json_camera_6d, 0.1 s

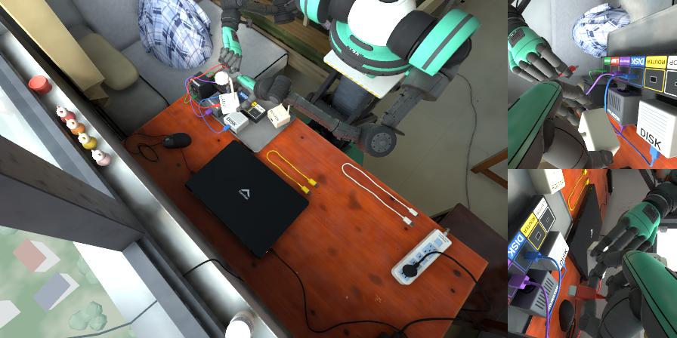R -114 -371 953, -54 69 49, 56 73 -40, 3, tips 18 35 106, 24 59 108, 7 45 62, -10 43 55, -22 42 51. L -60 -246 913, -64 40 66, 20 91 -36, 55, tips 17 -13 124, 22 -83 125, 5 -83 125, -12 -79 122, -27 -78 109. Base. Camera 878, -3 -41 -91
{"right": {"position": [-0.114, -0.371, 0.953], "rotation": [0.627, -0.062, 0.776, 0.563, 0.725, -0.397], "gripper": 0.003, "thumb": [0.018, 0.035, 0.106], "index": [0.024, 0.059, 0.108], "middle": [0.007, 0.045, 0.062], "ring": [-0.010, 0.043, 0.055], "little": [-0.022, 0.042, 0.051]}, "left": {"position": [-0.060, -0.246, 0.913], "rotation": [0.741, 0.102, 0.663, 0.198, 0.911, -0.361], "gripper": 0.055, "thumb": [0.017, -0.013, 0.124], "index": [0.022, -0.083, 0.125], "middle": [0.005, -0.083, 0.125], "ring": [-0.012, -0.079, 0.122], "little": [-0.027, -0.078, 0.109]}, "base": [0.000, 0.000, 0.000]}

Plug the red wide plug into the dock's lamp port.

{"right": {"position": [-0.128, -0.380, 0.962], "rotation": [0.505, 0.001, 0.863, 0.604, 0.714, -0.354], "gripper": 0.001, "thumb": [0.021, 0.049, 0.099], "index": [0.021, 0.045, 0.099], "middle": [0.007, 0.045, 0.062], "ring": [-0.011, 0.043, 0.054], "little": [-0.022, 0.042, 0.051]}, "left": {"position": [-0.059, -0.246, 0.913], "rotation": [0.739, 0.103, 0.666, 0.198, 0.912, -0.361], "gripper": 0.040, "thumb": [0.020, -0.070, 0.099], "index": [0.021, -0.049, 0.116], "middle": [0.004, -0.063, 0.120], "ring": [-0.011, -0.070, 0.120], "little": [-0.027, -0.078, 0.109]}, "base": [0.000, 0.000, 0.000]}
